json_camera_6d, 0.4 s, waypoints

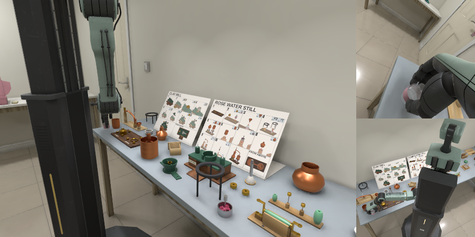R -496 41 1434, 1 96 27, -42 -24 88, 32, tips 20 31 148, 31 82 150, 8 82 149, -13 50 69. Base. Camera 486, -1 -96 -27
{"arm": {"position": [-0.496, 0.041, 1.434], "rotation": [-0.908, 0.124, -0.399, -0.418, -0.240, 0.876], "gripper": 0.032, "thumb": [0.020, 0.031, 0.148], "index": [0.031, 0.082, 0.150], "middle": [0.008, 0.082, 0.149], "ring": [-0.013, 0.050, 0.069]}, "base": [0.000, 0.000, 0.000]}

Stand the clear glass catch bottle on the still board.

{"arm": {"position": [-0.462, 0.027, 1.405], "rotation": [-0.910, 0.126, -0.396, -0.415, -0.241, 0.877], "gripper": 0.017, "thumb": [0.021, 0.046, 0.144], "index": [0.030, 0.073, 0.148], "middle": [0.007, 0.074, 0.146], "ring": [-0.013, 0.051, 0.067]}, "base": [0.000, 0.000, 0.000]}
